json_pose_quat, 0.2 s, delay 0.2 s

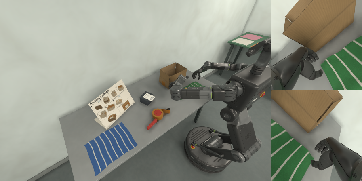R 515 -172 861, -15 -2 -99, 98 16 -15, 38, tips 15 20 125, 21 73 125, 4 74 125, -12 74 122, -28 76 109. L 511 171 864, -13 1 -99, -99 5 13, 39, tips 15 -20 124, 21 -74 125, 4 -74 125, -13 -75 122, -28 -77 109. Base. Camera -254 1032 1876, 67 -33 -67, -50 -86 -8
{"right": {"position": [0.515, -0.172, 0.861], "rotation": [0.050, -0.646, -0.759, 0.057], "gripper": 0.038, "thumb": [0.015, 0.020, 0.125], "index": [0.021, 0.073, 0.125], "middle": [0.004, 0.074, 0.125], "ring": [-0.012, 0.074, 0.122], "little": [-0.028, 0.076, 0.109]}, "left": {"position": [0.511, 0.171, 0.864], "rotation": [0.045, 0.688, -0.722, -0.048], "gripper": 0.039, "thumb": [0.015, -0.020, 0.124], "index": [0.021, -0.074, 0.125], "middle": [0.004, -0.074, 0.125], "ring": [-0.013, -0.075, 0.122], "little": [-0.028, -0.077, 0.109]}, "base": [0.000, 0.000, 0.000]}

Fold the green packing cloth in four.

{"right": {"position": [0.504, -0.175, 0.877], "rotation": [0.022, -0.548, -0.836, 0.030], "gripper": 0.046, "thumb": [0.015, 0.017, 0.125], "index": [0.021, 0.077, 0.125], "middle": [0.004, 0.077, 0.125], "ring": [-0.012, 0.076, 0.122], "little": [-0.028, 0.079, 0.109]}, "left": {"position": [0.502, 0.189, 0.890], "rotation": [0.005, 0.661, -0.750, -0.007], "gripper": 0.044, "thumb": [0.015, -0.017, 0.124], "index": [0.021, -0.077, 0.125], "middle": [0.004, -0.076, 0.125], "ring": [-0.013, -0.077, 0.122], "little": [-0.028, -0.079, 0.109]}}
